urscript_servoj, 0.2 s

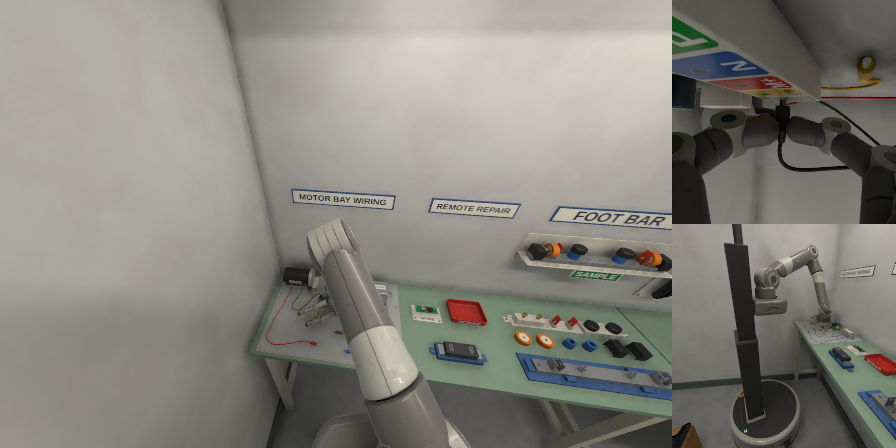R joints -20 61 -27 119 -27 -85 -45, 625 140 891, 53 65 -55, -77 64 1, 5, tips 0 -16 158, 30 109 169, 0 12 159, -30 110 169. Torso joints 856. Base. Camera 27 146 1741, 80 -10 -60, -12 -99 0
servoj([-0.3499, 1.0562, -0.4633, 2.0773, -0.4763, -1.4918, -0.7875])
rq_move(246)
set_thumb([0.000, -0.016, 0.158])
set_index([0.030, 0.109, 0.169])
set_middle([0.000, 0.012, 0.159])
set_ring([-0.030, 0.110, 0.169])
set_torso([0.856])
set_base([0.000, 0.000, 0.0000])

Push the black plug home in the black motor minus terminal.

servoj([-0.3541, 1.0469, -0.4658, 2.0818, -0.4801, -1.4877, -0.7843])
rq_move(223)
set_thumb([0.000, -0.022, 0.158])
set_index([0.030, 0.124, 0.157])
set_middle([0.000, 0.021, 0.159])
set_ring([-0.030, 0.124, 0.158])
set_base([0.000, 0.000, 0.0002])
